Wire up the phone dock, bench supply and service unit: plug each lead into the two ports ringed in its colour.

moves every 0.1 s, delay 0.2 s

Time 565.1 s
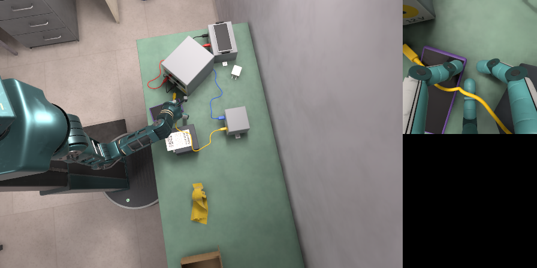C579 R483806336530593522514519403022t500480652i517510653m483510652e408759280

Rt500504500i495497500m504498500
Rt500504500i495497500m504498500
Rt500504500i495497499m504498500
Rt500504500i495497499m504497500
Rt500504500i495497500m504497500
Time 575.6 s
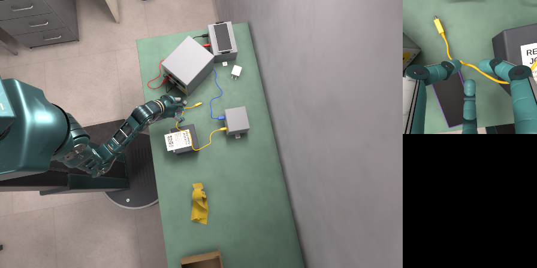C579 R483792332540592501456520412030t500477652i520512652m480511653e404758273

R504486503502496499500
R505496503505498500500
R506503503508499501500
R506506503511499501500
R506507503513499501500
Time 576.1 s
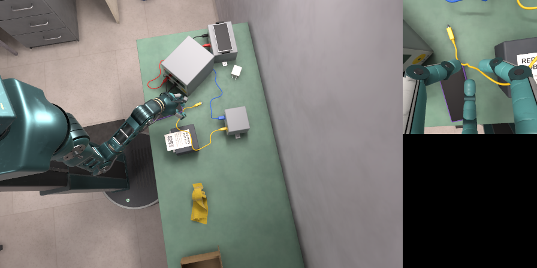C579 R485785334542591508462525411030t500477652i520512652m480511653e405758275

R506507503514500501500
R506508503514500501500
R506510504515500501500
R506510504515500501500
R505509504514500501500
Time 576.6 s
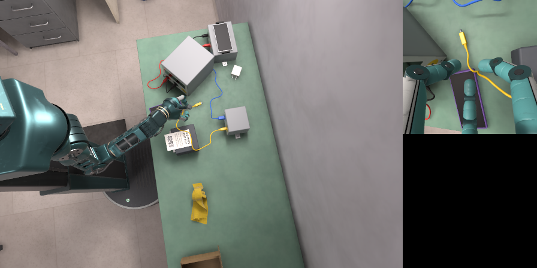C579 R488789337540587530462545419030t500477652i520512652m480511653e401758275

R505508504514501501500
R506506505514502500500
R507505506514503500500
R507504507513505499500
R507504507512507500500
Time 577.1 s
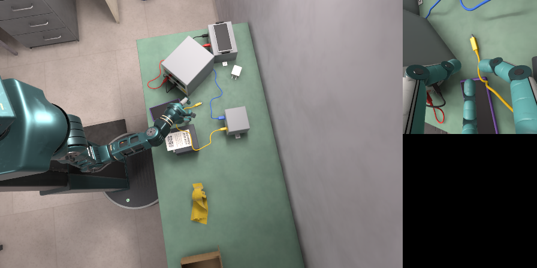C579 R491793340541576551460565435030t500477652i520512652m480511653e398757277

R507505507509510501500
R506506507505512501500
R504508507502513501500
R503508506500514501500
R503507505498514501500
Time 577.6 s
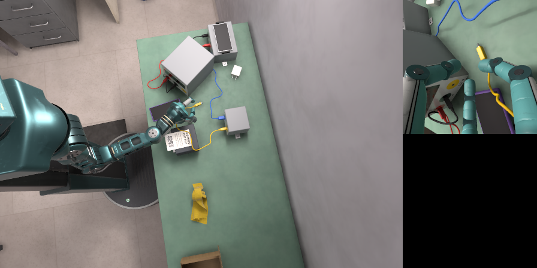C579 R495796343550568555451574454030t500477652i520512652m480511653e399757276

R503506504497514501500
R504504504497514500500
R503503504497512499500
R501504502498510499500
R501503501498507500500
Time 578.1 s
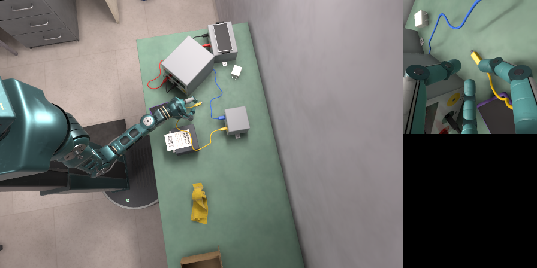C579 R497799345560570538439571465030t500477652i520512652m480511653e404758273

hold
R500501500500501500500
hold
hold
hold
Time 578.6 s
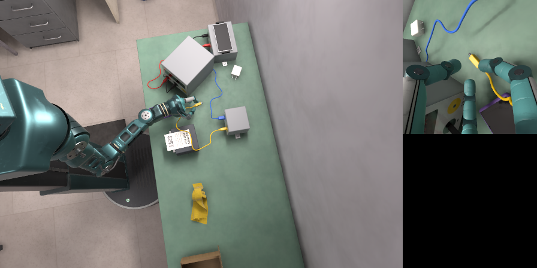C579 R498800346564571531437571469030t500477652i520512652m480511653e407758274

R508503504500502500500
R515507508500503499500
R515509509500503499500
R510511506500503499500
R504511503
